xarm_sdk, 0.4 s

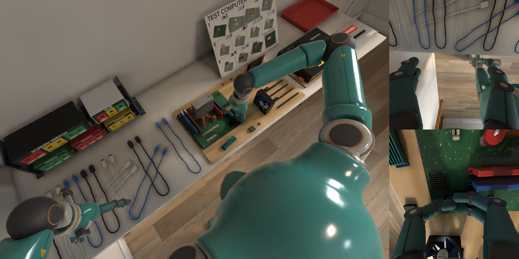R 400 -219 23, 1 0 -100, 100 0 1, 0, tips 0 -5 125, 12 6 127, -12 6 127. L 303 385 217, 0 0 -100, 0 -100 0, 126, tips 0 75 145, 12 -74 147, -12 -74 147. Base. Camera 133 149 795, 38 -21 -90, -58 -81 -5
right.set_servo_cartesian([400.0, -219.0, 22.5, 179.6, -0.2, 90.1])
right.set_gripper_position(0)
right.move_thumb(0.0, -4.8, 124.9)
right.move_index(11.5, 6.1, 126.9)
right.move_middle(-11.5, 6.2, 126.8)
left.set_servo_cartesian([303.2, 384.5, 217.2, 180.0, 0.1, 0.0])
left.set_gripper_position(850)
left.move_thumb(0.0, 75.1, 145.5)
left.move_index(11.5, -74.1, 146.5)
left.move_middle(-11.5, -74.1, 146.5)
base.move(0.0, 0.0, 0.0)

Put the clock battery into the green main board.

right.set_servo_cartesian([397.9, -219.9, 37.5, 180.0, -0.2, 90.1])
right.set_gripper_position(58)
right.move_thumb(0.0, -15.1, 129.5)
right.move_index(11.5, 13.7, 130.5)
right.move_middle(-11.5, 13.8, 130.4)
left.set_servo_cartesian([303.1, 384.4, 217.8, 180.0, 0.0, 0.0])
base.move(-0.1, 0.0, 0.0)
